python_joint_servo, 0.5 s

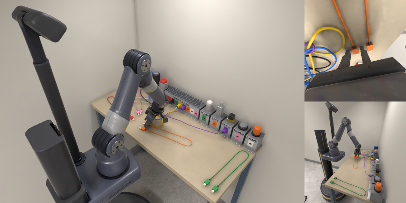R joints -8 41 105 34 47 -130, 397 142 18, -18 38 -91, -92 -39 2, 32. Torso joints 517. Base. Camera -222 -645 939, 52 61 -60, 75 -66 -3
arm.servo_j([-0.148, 0.718, 1.827, 0.589, 0.821, -2.274])
arm.gripper.move(0.032)
torso.move(0.517)
base.move(0.000, 0.000, 0.000)

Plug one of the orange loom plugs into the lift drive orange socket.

arm.servo_j([-0.148, 0.720, 1.827, 0.589, 0.820, -2.274])
arm.gripper.move(0.000)
